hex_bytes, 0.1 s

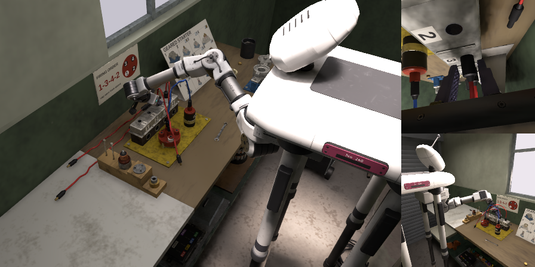R -167 1017 1302, 35 71 61, -87 1 49, 30. Base. Camera 1145, 3 68 73, 100 -4 0

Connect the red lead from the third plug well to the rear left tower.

81C814725800800800B98800800800
